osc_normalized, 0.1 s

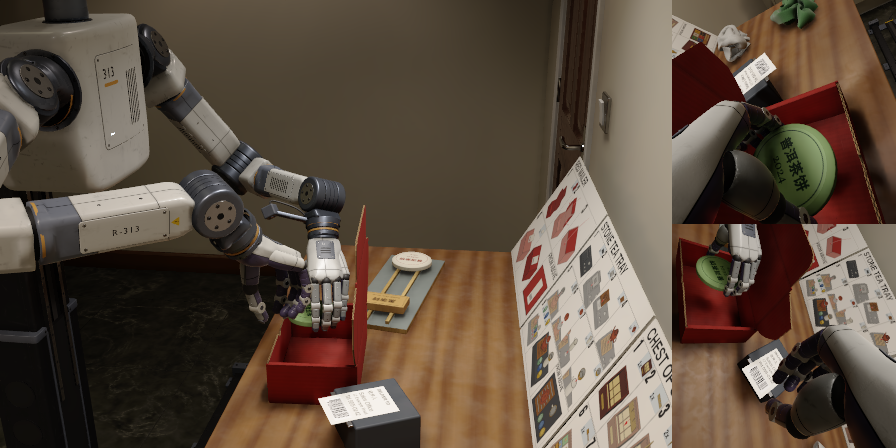R 446 -256 275, 0 0 -100, 57 82 0, 16, tips 15 31 124, 21 62 125, 4 62 125, -12 63 122, -28 65 109. L 448 40 122, -10 -4 -99, -34 94 0, 92, tips 15 8 124, 21 -100 125, 4 -99 125, -13 -95 121, -28 -95 107. Base. Camera 721 -1237 786, -17 92 -35, 99 17 -2

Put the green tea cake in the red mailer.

[0.000, 0.000, 0.000, 0.000, 0.000, 0.000, 0.68, 0.000, 0.000, 0.000, 0.000, 0.000, 0.000, 0.000, 0.000, 0.000, 0.000, 0.000, 0.000, 0.000, 0.000, 0.000, 0.003, 0.001, -0.119, 0.000, 0.000, 0.000, -0.61, 0.000, 0.000, 0.000, 0.000, 0.000, 0.000, 0.000, 0.000, 0.000, 0.000, 0.000, 0.000, 0.000, 0.000, 0.000, 0.000, 0.000, 0.000]
